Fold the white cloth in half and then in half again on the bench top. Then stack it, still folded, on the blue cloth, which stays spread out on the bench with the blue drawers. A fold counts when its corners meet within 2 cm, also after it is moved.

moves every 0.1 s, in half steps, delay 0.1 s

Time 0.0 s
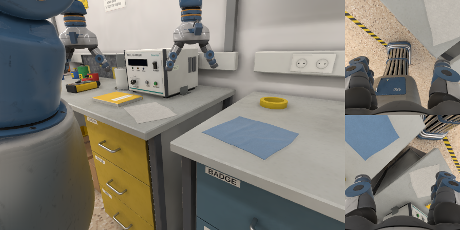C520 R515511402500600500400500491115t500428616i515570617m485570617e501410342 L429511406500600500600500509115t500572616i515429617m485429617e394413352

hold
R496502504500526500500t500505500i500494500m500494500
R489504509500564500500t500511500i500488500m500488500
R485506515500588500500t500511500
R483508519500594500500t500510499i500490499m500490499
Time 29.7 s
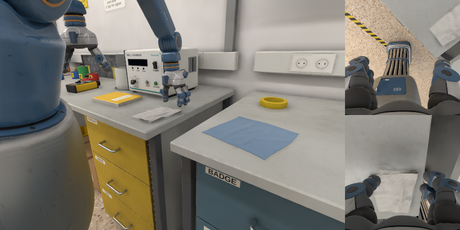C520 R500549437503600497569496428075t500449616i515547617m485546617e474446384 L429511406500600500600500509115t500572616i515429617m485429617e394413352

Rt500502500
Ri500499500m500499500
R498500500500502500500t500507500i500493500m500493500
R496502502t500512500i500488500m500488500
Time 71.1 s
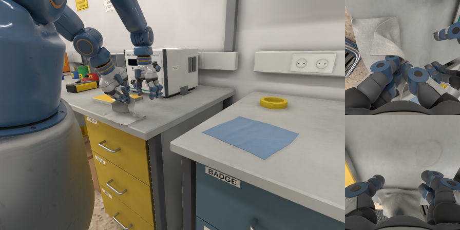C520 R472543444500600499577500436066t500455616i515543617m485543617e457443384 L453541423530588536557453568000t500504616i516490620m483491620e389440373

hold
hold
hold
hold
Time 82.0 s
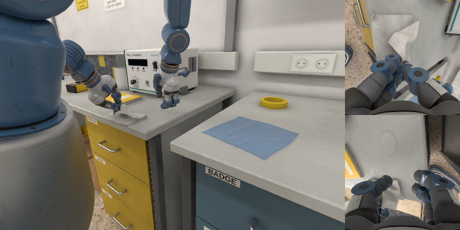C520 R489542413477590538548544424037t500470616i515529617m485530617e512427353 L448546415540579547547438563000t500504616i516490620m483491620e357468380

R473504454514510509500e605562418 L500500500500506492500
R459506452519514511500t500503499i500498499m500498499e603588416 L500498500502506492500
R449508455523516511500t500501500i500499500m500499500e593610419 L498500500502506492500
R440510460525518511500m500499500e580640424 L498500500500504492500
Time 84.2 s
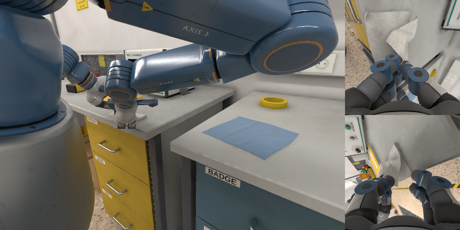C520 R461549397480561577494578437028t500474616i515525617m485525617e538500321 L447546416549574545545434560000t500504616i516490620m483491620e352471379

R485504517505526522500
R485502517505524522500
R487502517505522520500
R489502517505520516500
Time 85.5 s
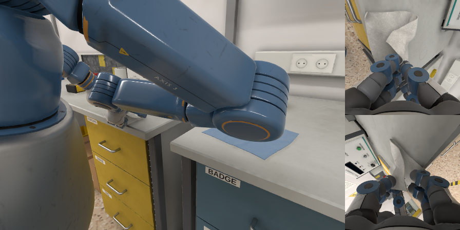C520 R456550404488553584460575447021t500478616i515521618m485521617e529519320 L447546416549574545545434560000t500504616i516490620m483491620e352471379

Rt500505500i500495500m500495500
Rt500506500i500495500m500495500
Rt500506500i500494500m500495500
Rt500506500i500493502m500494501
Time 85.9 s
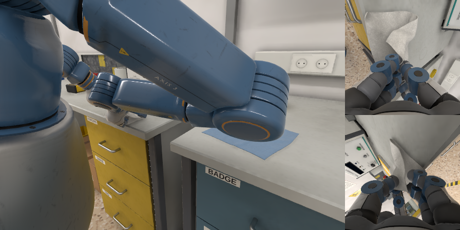C520 R456550404488553584460575447010t500484616i515516618m485517618e529519320 L447546416549574545545434560000t500504616i516490620m483491620e352471379

Rt500506500i500493503m500493503
Rt500506500i500492501m500493502
Rt500506499i500492498m500492499
Rt500506499m500492497
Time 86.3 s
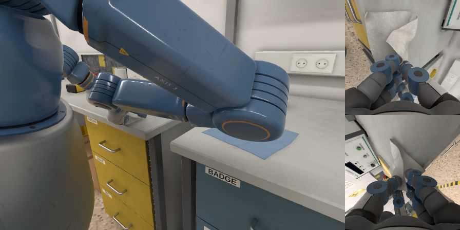C520 R456550404488553584460575447000t500490616i515510620m485511621e529519320 L447546416549574545545434560000t500504616i516490620m483491620e352471379

Rt500506499
hold
Rt500502500
Rt500500499
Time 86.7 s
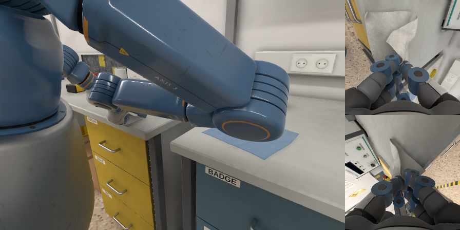C520 R456550404488553584460575447000t500493617i516509620m484509620e529519320 L447546416549574545545434560000t500504616i516490620m483491620e352471379

hold
Rt500502499i500501500m501500500
Rt500506497i500499499m501499499
Rt500508496i500497498m501497498
Rt500508496i499495498m501495498
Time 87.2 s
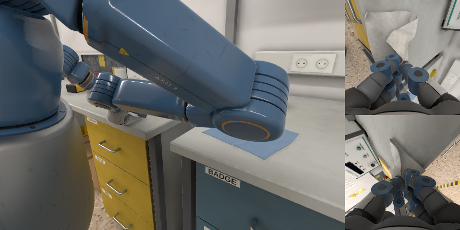C520 R456550404488553584460575447000t500494616i516509619m484509620e529519320 L447546416549574545545434560000t500504616i516490620m483491620e352471379

Rt500507496
hold
hold
R500498500498500498500 L500500500502500500500
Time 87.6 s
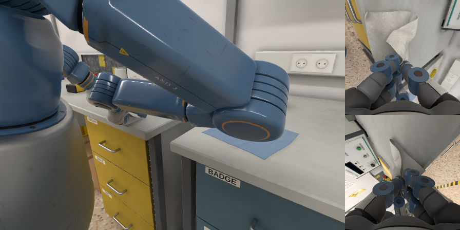C520 R456550404488553584460575447000t500494616i516509620m484509620e529519320 L447546416549574545545434560000t500504616i516490620m483491620e352471379

R508494504497492490500 L498502500514500493500
R515488511495484480500 L498504498525498487500
R519484515496480474500 L498504498529496484500
R521482517496480474500 L500502498531496482500
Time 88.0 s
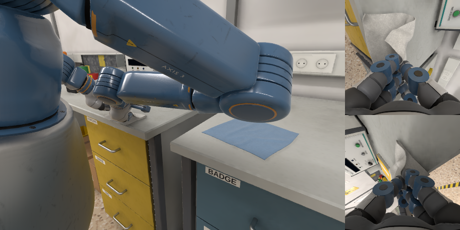C520 R458548406487557581476578442000t500494616i516509620m484509620e534509326 L447547416554563556539422549000t500504616i516490620m483491620e347483377

R519484515494480474500 L500502498531496482500
R515486511493482476500 L500500498529496484500
R508492506497488486500 L498500500521498489500
hold
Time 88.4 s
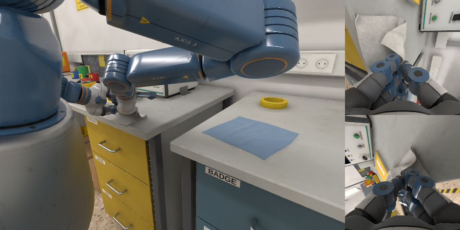C520 R461545409487562578496578437000t500494616i516509620m484509620e537496333 L447547416558544568529410534000t500504616i516490620m483491620e342499371

hold
hold
hold
L502500502498498500500t500495496i499506497m502504498
L506498504t500499498i499505498m502503498
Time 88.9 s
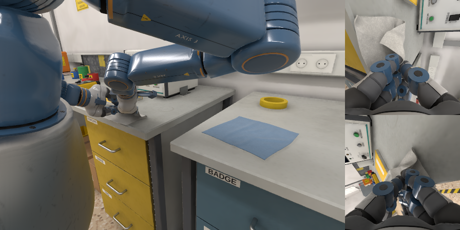C520 R462545409486562578497578437000t500494616i516509620m484509620e537496333 L447547416558544569529410533000t500504616i516490620m483491620e342500371

L510498507t500508500i499499498m502497498
L509498511t500517500i499489497m502488497
L507500514t500520500i498484498m502483499
L503502516t500519500m502483500
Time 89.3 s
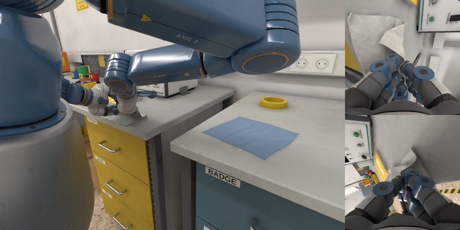C520 R462545409487562578497578437000t500494616i516509620m484509620e537496333 L449547418558544569528410534001t500512616i516489618m484489617e344500372

L501502516t500509499i499490499m501490500
L501502512t500503500i500496500m500496500
L502500508
hold
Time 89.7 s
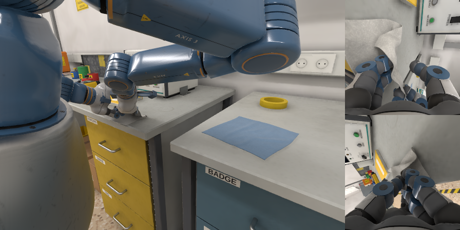C520 R462545409487562578497578437000t500494616i516509620m484509620e537496333 L449547421558544569528410534025t500525616i515478617m485477617e345499372

hold
hold
R500500496 L494498504
R498502494 L489496509
R496502494 L485496515
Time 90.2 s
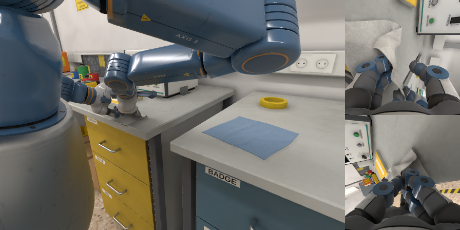C520 R462546408487562578497578437000t500494616i516509620m484509620e537496332 L448547422558544569528410534025t500524616i515477618m485477617e344499372

R496502494 L483496517
R496502494 L483494517
R496502496 L485494515
R498500496 L487496513
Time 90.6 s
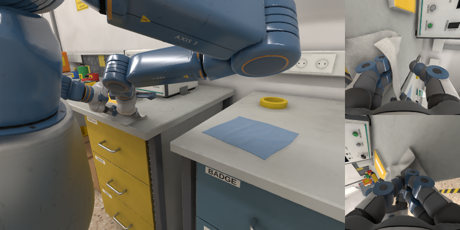C520 R461546407487562578497578437000t500494616i516509620m484509620e536497332 L445546425558544569528410534025t500524616i515477618m485477617e342497372

R498500496 L489496511
L494498506
hold
hold
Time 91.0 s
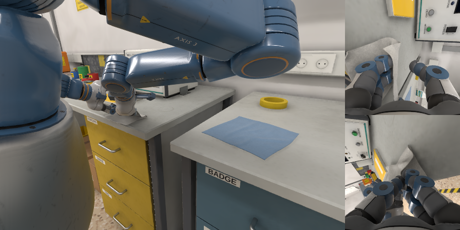C520 R461546407487562578497578437000t500494616i516509620m484509620e536498332 L443546427558544569528410534025t500524616i515477618m485477617e341496372

hold
L500500504
L500502506t500497500i500503500m500503500
L500504506t500494500i500505500m500505500
L500504504i500505500m500505500
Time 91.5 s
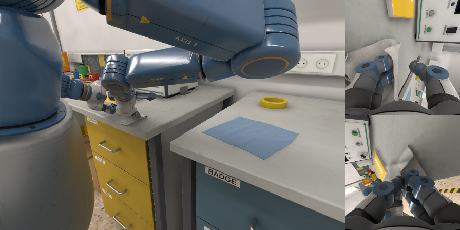C520 R461546407487562578497578437000t500494616i516509620m484509620e536498332 L443546428558544569528410534023t500523616i515478618m485478617e341496372

Lt500494500i500506500m500505500
L500502500t500494500i500506500m500506500
Lt500494500i500506500m500506500
Lt500494499i500507502m500507501
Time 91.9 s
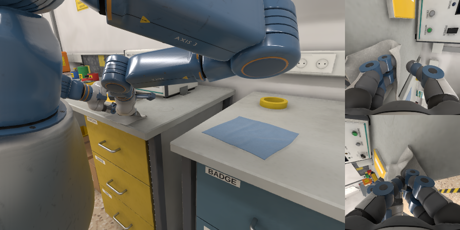C520 R461546407487562578497578437000t500494616i516509620m484509620e536498332 L443547429558544569528410534011t500517616i515484618m485483618e342496372

Lt500494500i500507502m500507502
Lt500494500i500508500m500508501
Lt500495500
Lt500494500i500506498m500506498
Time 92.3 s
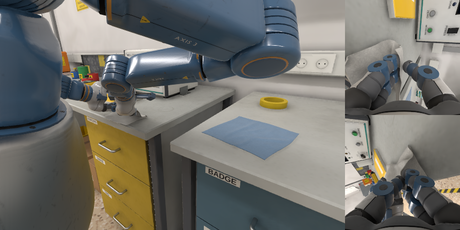C520 R461546407487562578497578437000t500494616i516509620m484509620e536498332 L443547429558544569528410534000t500510617i515489620m485489621e342496372

Lt500494500m500505498
hold
Li500504498
Lt500498498
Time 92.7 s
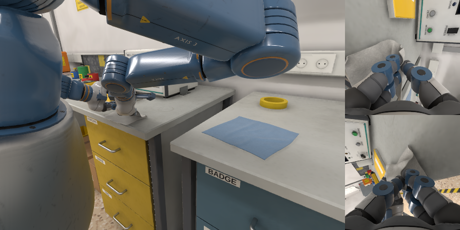C520 R461546407487562578497578437000t500494616i516509620m484508620e536498332 L443547429558544569528410534000t500507618i516491620m484491620e342496372

hold
Lt500497498i499500500m501500500
R502496500 L498498498t500494496i499501499m500502499
R504490502500500498500 Lt500491495i499503498m500504498
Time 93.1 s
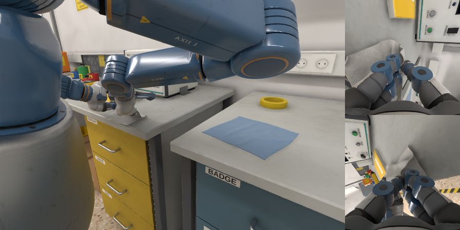C520 R461546407487562578497578437000t500494616i516509620m484508620e536497332 L443547429558544569528410534000t500507617i516492620m484491620e341496372

R510480509498500498500 L500496502498500502500t500490495i499505498m500505498
R515472517494500498500 L504492504494500506500
R524470527488500495500 L511484513485500513500
R532470538484502493500 L517476521479500519500
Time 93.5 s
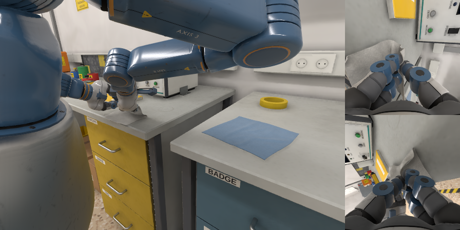C520 R463542410488564576498576435000t500494616i516509620m484508620e538488336 L443546429556548567531412537000t500505616i517491620m484491620e344489375

R538476544482502493500 L524470529477500521500m501506497
R537484546482502491500 L532472536475500521500
R538492544486502491500 L534478540475500521500
R534500538490500493500 L534486538477500519500
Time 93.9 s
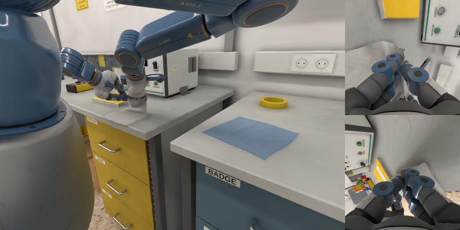C520 R471537419493574567502567426000t500494616i516509620m484508620e536473343 L449540437547567557544426551000t500504616i517491620m483490620e363464381

R521508523496496494500 L523492523485500511500
R506512504504494494500 L506500504
R491514487512492495500 L485514485504498496500
R479518475516494495500 L476520473513498489500
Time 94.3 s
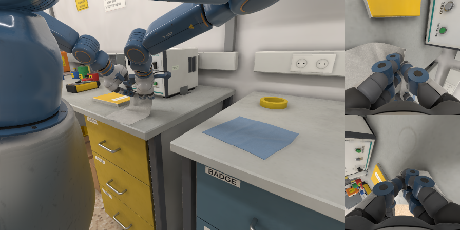C520 R474539423494574567507567426000t500494616i516509620m484508620e536474343 L453540441543575551548433557000t500504616i517491620m483490620e370460381

R474522466518494497500 L472522464517500485500
R468524462520494499500 L468522464519500483500
R468524462516494501500 L470520464519500483500
R472522466512494501500 L474518466517500485500
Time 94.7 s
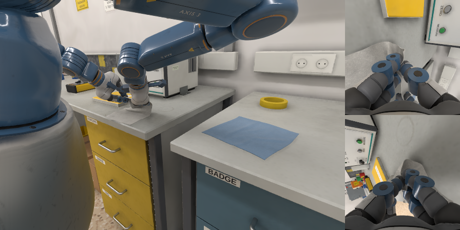C520 R468545416492565576511576436000t500494616i516509620m484508620e537488338 L446545433550563560540422548000t500504616i517491620m483490620e352476379

R483514479506494500500 L483512479511500491500
R494506492 L494506492
hold
hold
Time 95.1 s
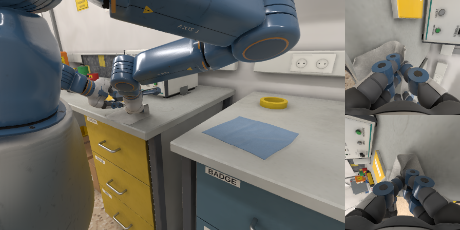C520 R465547412489562578513579440000t500494616i516509620m484508620e537491336 L443547429553556564535417543000t500504616i517491620m483490620e347483377

hold
R493504490502498502500 L490506491502500500500
R487510481 L485512483
R485512477500496502500 L481514479498500502500
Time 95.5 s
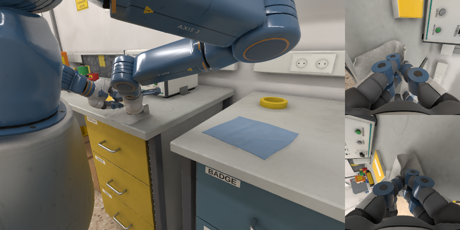C520 R464548411488561578513579440000t500494616i516509620m484508620e537493335 L442548428553555564536417542000t500504616i517491620m483490620e345485376

R487512479 L483512479
R489514481500496500500 L485512483496500504500
R489512485500498500500 L487512485
R492506492 L492508492
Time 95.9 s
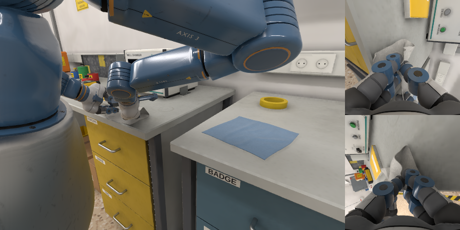C520 R462551407486561578514579440000t500494616i516509620m483508620e536496333 L439551424552558563537418544000t500504616i517491620m483490620e342485375

hold
R500500498
hold
hold
hold
